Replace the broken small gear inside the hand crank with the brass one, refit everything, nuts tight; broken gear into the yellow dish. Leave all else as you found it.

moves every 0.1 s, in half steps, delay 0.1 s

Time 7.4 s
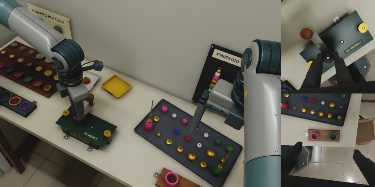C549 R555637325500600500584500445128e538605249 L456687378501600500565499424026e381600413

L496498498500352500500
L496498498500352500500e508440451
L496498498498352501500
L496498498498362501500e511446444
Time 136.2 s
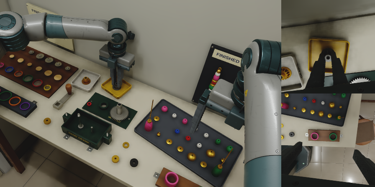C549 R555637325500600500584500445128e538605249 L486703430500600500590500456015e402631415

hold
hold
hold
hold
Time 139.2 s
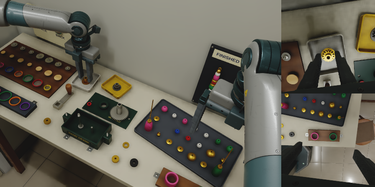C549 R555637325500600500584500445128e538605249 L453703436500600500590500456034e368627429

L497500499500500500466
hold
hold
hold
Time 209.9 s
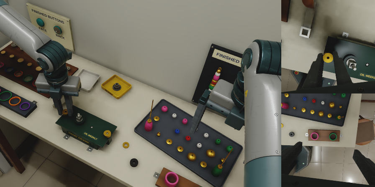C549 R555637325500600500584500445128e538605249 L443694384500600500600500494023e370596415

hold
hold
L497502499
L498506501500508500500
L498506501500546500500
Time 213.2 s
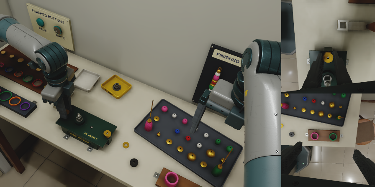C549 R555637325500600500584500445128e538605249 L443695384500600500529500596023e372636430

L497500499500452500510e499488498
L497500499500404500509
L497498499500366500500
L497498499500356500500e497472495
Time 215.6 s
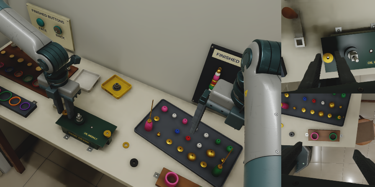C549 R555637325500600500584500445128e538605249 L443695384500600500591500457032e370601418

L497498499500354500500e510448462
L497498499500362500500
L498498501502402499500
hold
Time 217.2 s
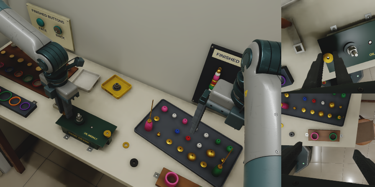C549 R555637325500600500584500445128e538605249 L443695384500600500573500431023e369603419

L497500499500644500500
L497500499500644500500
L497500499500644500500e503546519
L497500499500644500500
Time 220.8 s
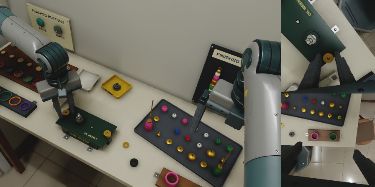C549 R555637325500600500584500445128e538605249 L443695384500600500421500438032e370620427

L497498499500356500500
L497498499500356500500e499460484
L497498499500356500500
L497498499500356500500
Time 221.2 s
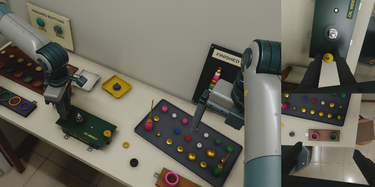C549 R555637325500600500584500445128e538605249 L443695384500600500495500400032e370614424

L496498498500356500500e501458480
L497498499500356500500
L497498499500354500500e504452473
L497498499500354500500
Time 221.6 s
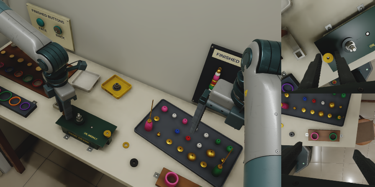C549 R555637325500600500584500445128e538605249 L443695384500600500565500424032e369606421

L497498499500356500500
L497498499500356500500e508450468
L497498499500356500500
L497498499502364499500
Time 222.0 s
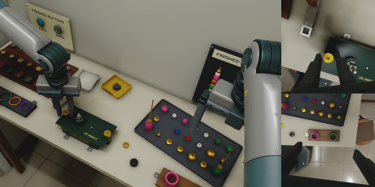C549 R555637325500600500584500445128e538605249 L443695384500600500599500511032e370598416

L497498499502404499500
L497498499500450500500
hold
hold
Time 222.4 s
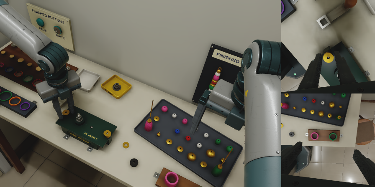C549 R555637325500600500584500445128e538605249 L443695384500600500580500560032e371591411

hold
L497498499502550499468e499518513
L499498498502598499500
L497500499500634500500e494552538
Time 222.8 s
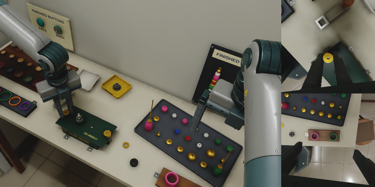C549 R555637325500600500584500445128e538605249 L443695384500600500587500549024e371591411

L497500499499642498500
L497500499499644498500e496554534
L497500499500644500500
L497500499500644500500
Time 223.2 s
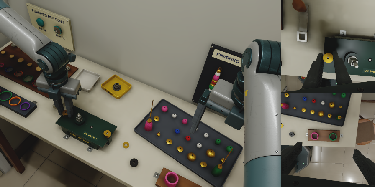C549 R555637325500600500584500445128e538605249 L443695384500600500595500468023e370600417

L497500499500644500500e502552528
L497500499500644500500
L497500499500644500500
L497500499500644500500e503546519
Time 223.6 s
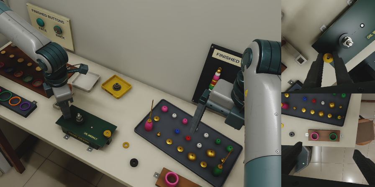C549 R555637325500600500584500445128e538605249 L443695384500600500537500407023e369608422

L497500499500646500500
L497500499500646500500
L497500499500644500500e505540514
L497500499500644500500
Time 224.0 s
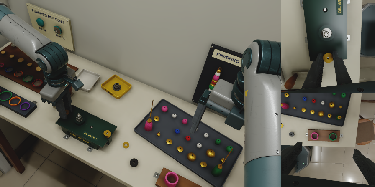C549 R555637325500600500584500445128e538605249 L443695384500600500453500412023e369616425

L497500499500644500500
L497500499500644500500e505538511
L497500499500644500500
L497500499500646500500
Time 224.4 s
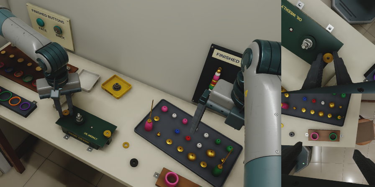C549 R555637325500600500584500445128e538605249 L443695384500600500402500478023e370622427

L497500499500646500500e507540510
L497500499500644500500
L497500499500644500500e506530506
L497500499500644500500
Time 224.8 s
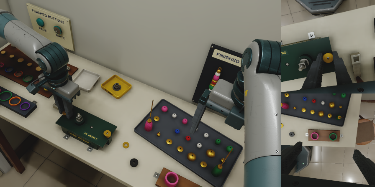C549 R555637325500600500584500445128e538605249 L443695384500600500414500551023e371628429

L497500499500646500500
L497500499500646500500e506532506
L497500499500638500500
L497500499500596500500
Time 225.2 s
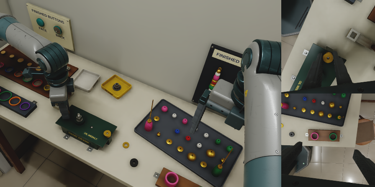C549 R555637325500600500584500445128e538605249 L443695384500600500494500600023e372634430

L497500499500550500500
hold
hold
hold
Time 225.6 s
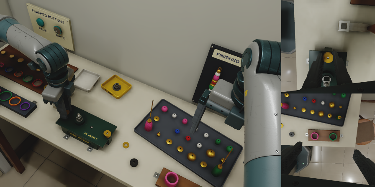C549 R555637325500600500584500445128e538605249 L443695384500600500526500597023e372636430

L497500499500452500510
L497500499500404500509e496482498
L497500499500366500500
L497498499500358500500
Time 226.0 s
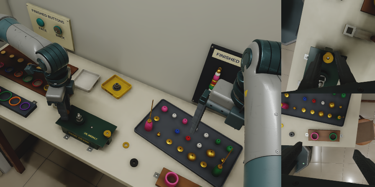C549 R555637325500600500584500445128e538605249 L443696384500600500493500600032e372635430

L498496497500356500500e495470496
L496498498500356500500
L497496499502356499500
L497498499502356499500e496468493
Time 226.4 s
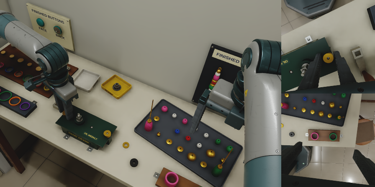C549 R555637325500600500584500445128e538605249 L443695384500600500420500560032e371630429

L497498499500356500500
L497498499500356500500e496464491
L497498499500356500500
L499498498500356500500
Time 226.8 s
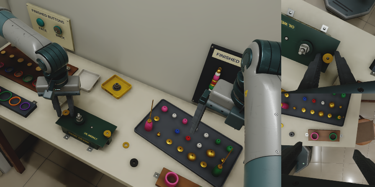C549 R555637325500600500584500445128e538605249 L443695384500600500401500489032e370624428

L499498498500356500500e499464488
L497498499500356500500
L497498499500356500500
L497498499500356500500e497460485
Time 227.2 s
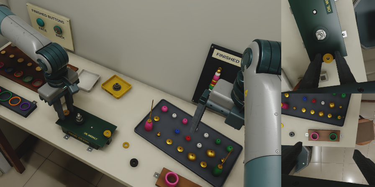C549 R555637325500600500584500445128e538605249 L443695384500600500453500412032e370618426

L497498499500356500500
L498498501500356500500
L497498499500356500500e502462482
L497498499500356500500
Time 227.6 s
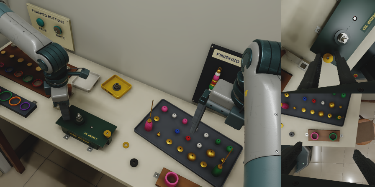C549 R555637325500600500584500445128e538605249 L443695384500600500536500407032e370611423

L497498499500356500500e502452474
L496498498500356500500
L497498499500356500500
L497498499500364500500e505454472
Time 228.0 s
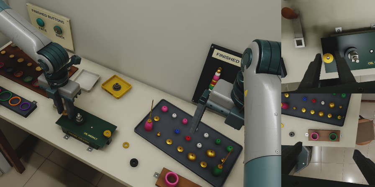C549 R555637325500600500584500445128e538605249 L443695384500600500594500467032e370603419

L497498499502404499500
L497498499502450499500
hold
L498498501499496498500
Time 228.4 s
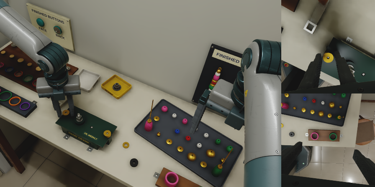C549 R555637325500600500584500445128e538605249 L443695384500600500598500520032e371596414

hold
L497498499500508500467
L496498498500550500500
L497498499500596500500
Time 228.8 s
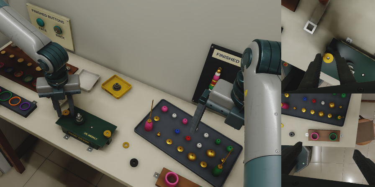C549 R555637325500600500584500445128e538605249 L443695384500600500598500518032e370596415

L497500499500630500500e497552531
L497500499500640500500
L497500499500644500500e501550526
L497500499500644500500
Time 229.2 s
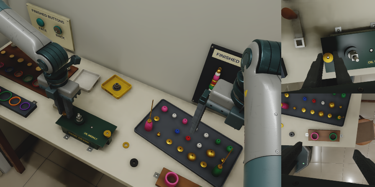C549 R555637325500600500584500445128e538605249 L443695384500600500585500447024e369603419

L497500499500646500500e501546523
L497500499500646500500
L499500498500646500500
L499500498500646500500e505546518
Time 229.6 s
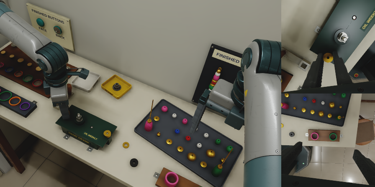C549 R555637325500600500584500445128e538605249 L443695384500600500514500401024e369611423

L499500498500646500500
L499500498500646500500e505540514
L499500498500644500500
L499500498500644500500e505538511
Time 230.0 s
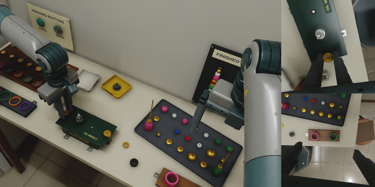C549 R555637325500600500584500445128e538605249 L443695384500600500433500426024e370618426

L498500497500646500500
L498500497500646500500e502534511
L498500497500646500500
L498500497500646500500
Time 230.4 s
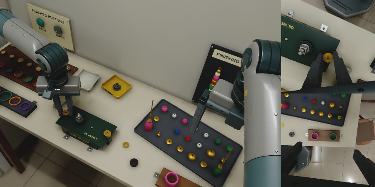C549 R555637325500600500584500445128e538605249 L443695384500600500400500503024e370624428

L498500497498646501500e504536509
L498500497498646501500
L496500498498646501500
L496500498500646500500e506534506
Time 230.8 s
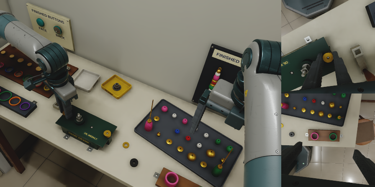C549 R555637325500600500584500445128e538605249 L443695384500600500438500578024e371630429

L496500498500646500500
L496500498500636500500
L496500498500596500500
L496500498500550500500
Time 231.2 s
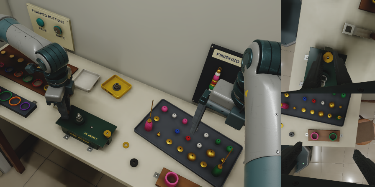C549 R555637325500600500584500445128e538605249 L443695384500600500508500600024e372636430

hold
hold
hold
L496500498500452500510e499488498
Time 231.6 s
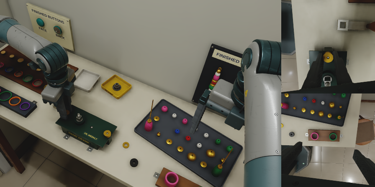C549 R555637325500600500584500445128e538605249 L443695384500600500530500595024e372637430

L496500498500402500509
L497500499500364500500e495470496
L497498499500356500500
L498498501500356500500
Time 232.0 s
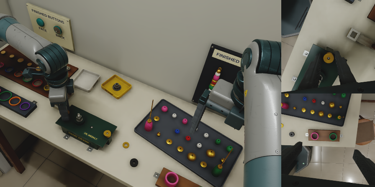C549 R554637325500600500584500445128e538605249 L443696384500600500486500599033e372634430

L497498499500354500500e498472494
L497498499500354500500
L497498499500354500500e496468493
L497498499500354500500
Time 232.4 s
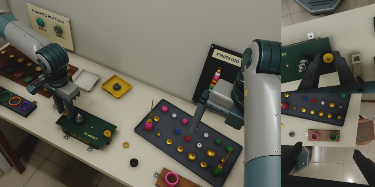C549 R555637325500600500584500445128e538605249 L443696384500600500410500544033e371629429

L497498499500354500500e496464491
L497498499500354500500
L497498499500356500500
L497498499500356500500e498466489
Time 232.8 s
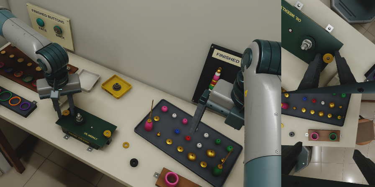C549 R555637325500600500584500445128e538605249 L443696384500600500409500459033e370623427

L497498499500354500500
L497498499500354500500
L497498499500354500500e500462486
L497498499500354500500
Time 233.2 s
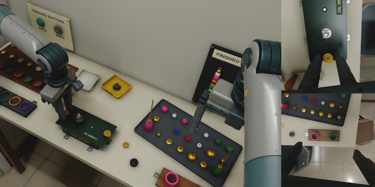C549 R555637325500600500584500445128e538605249 L443696384500600500462500407033e370617426

L497498499500354500500e501456480
L497498499500354500500
L497498499500356500500
L497498499500356500500e504456478
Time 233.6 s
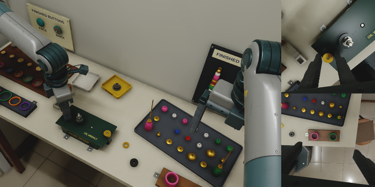C549 R555637325500600500584500445128e538605249 L443696384500600500556500417033e369609422

L497498499500354500500
L497496499500354500500e506448469
L497498499500354500500
L497498499500354500500
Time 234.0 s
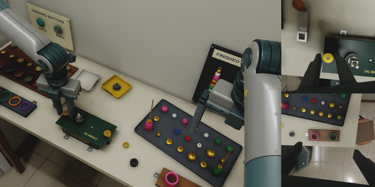C549 R555637325500600500584500445128e538605249 L443696384500600500598500478033e370601418

L497498499500362500467e508452466
L497498499502404499500
L497498499501450497500
hold
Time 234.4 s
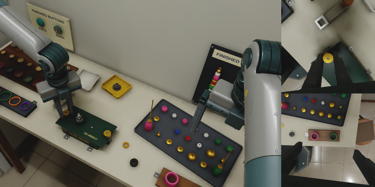C549 R555637325500600500584500445128e538605249 L443696384500600500582500558024e371593412

hold
L497498499500500500500
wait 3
L497498499500548500500
L497498499500594500500
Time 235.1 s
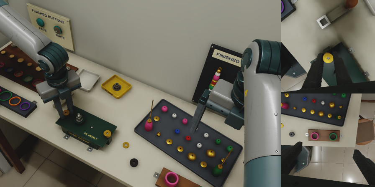C549 R555637325500600500584500445128e538605249 L443696384500600500580500561024e371592412

L497498499500632500500e497552536
L497498499500640500500
L497498499500642500500
L497498499500642500500e500552529
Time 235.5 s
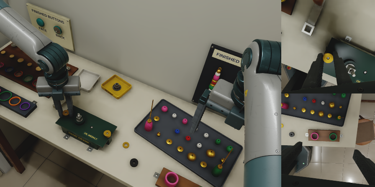C549 R555637325500600500584500445128e538605249 L443696384500600500599500511024e370599417

L497498499500642500500
L497498499500642500500
L497498499500642500500e503546522
L497498499500642500500
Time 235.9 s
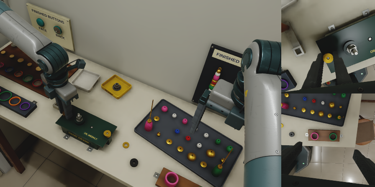C549 R555637325500600500584500445128e538605249 L443696384500600500566500425024e369608422

L497498499500642500500
L497498499500642500500e504544517
L497498499500642500500
L497498499500642500500e503536512
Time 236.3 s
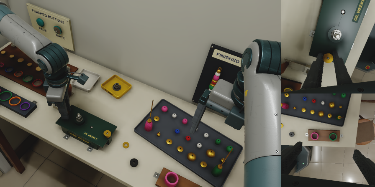C549 R555637325500600500584500445128e538605249 L443696384500600500488500401024e370615425

L497498499500642500500
L497498499500642500500
L497498499500642500500e507538510
L497498499500642500500
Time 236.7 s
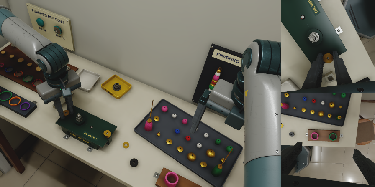C549 R555637325500600500584500445128e538605249 L443696384500600500417500444024e370622427

L497498499500642500500e504528507
L497498499500642500500
L497498499500642500500
L497498499500642500500
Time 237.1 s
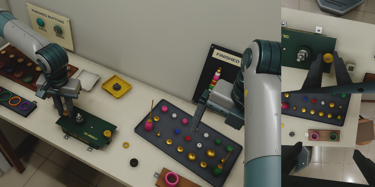C549 R555637325500600500584500445128e538605249 L443696384500600500403500525024e371627429

L497498499500642500500e506530506
L496498498500636500500
L496498498500598500500
hold
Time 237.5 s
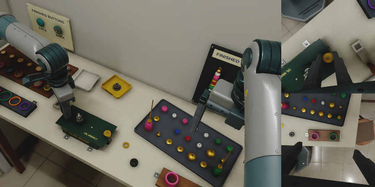C549 R555637325500600500584500445128e538605249 L443696384500600500453500588024e372632430

hold
hold
hold
L499498498500546500500
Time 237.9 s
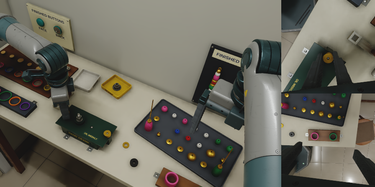C549 R555637325500600500584500445128e538605249 L443696384500600500474500597023e372634430

L499498498500582500500
L499498498500580500500e504516502
L497498499499546498500
hold
